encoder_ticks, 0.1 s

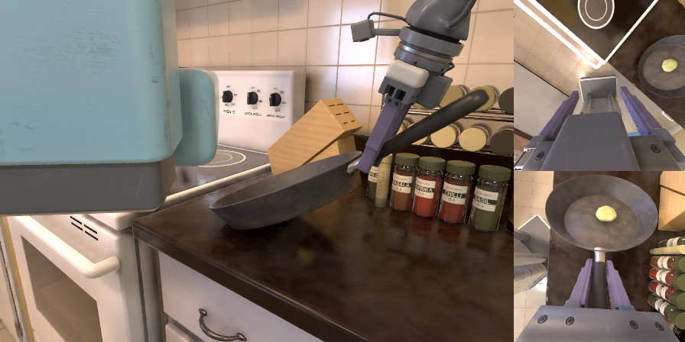R joints 71 33 122 36 36 33, 471 -480 1060, 30 20 -93, 69 -72 7, 25. L joints -35 16 100 0 65 35, 608 -47 1252, 0 0 -100, 0 -100 0, 80. Torso joints 879. Camera 32 -274 1176, 96 -9 -28, -10 -100 0
2856,2421,3439,2460,2459,2423,25,1646,2225,3180,2048,2787,2450,80,879

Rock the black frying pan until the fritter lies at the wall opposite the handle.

2845,2401,3451,2452,2451,2441,0,1646,2224,3181,2048,2786,2450,80,879
